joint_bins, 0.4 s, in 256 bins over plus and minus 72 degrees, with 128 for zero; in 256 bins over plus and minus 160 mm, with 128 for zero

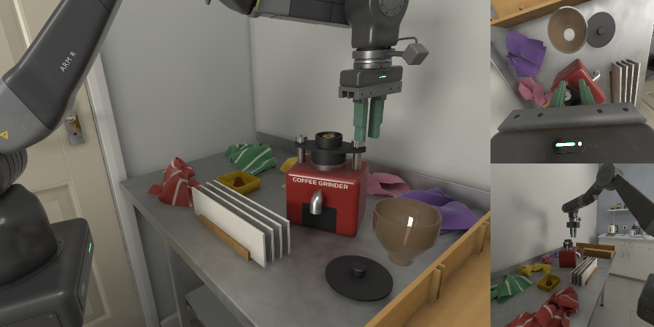R joints 4 53 45 0 81 79, 720 -111 229, 0 1 -100, -99 -11 0, 26. Torso joints 460. Base. Camera 306 -564 396, 31 88 -35, 93 -36 -7

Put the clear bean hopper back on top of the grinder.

131 129 133 128 122 44 60 128 128 128 128
